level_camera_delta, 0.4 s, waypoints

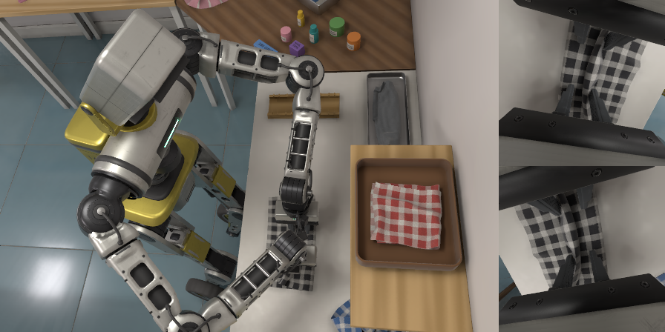R -79 1194 326, 1 99 12, 99 0 -11, 29. L -69 1194 415, -2 99 -12, -99 0 11, 30. Base. Camera 1222, -15 88 46, 98 17 0

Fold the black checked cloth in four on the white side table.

R504504499500500500500 L503504499500500500497 B500500500
